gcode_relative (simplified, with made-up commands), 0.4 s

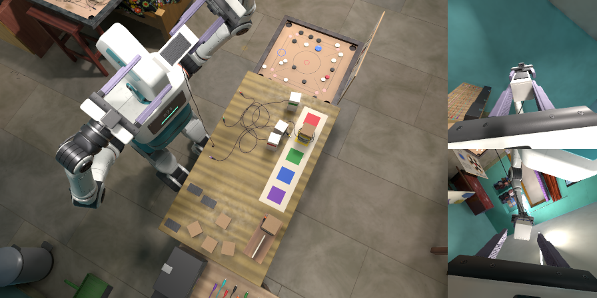R 300 -46 806, 0 100 6, -82 -3 57, 84. L 300 71 812, 0 -100 -6, -82 -4 57, 48. Base. Camera 719 -214 1416, -26 20 -95, 77 64 -7

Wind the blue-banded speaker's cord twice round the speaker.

T1 G91 G1 X0.4 Y29.8 Z1.3
T2 G91 G1 X0.0 Y0.0 Z0.0 A0.0 B0.0 C0.0 S38.5
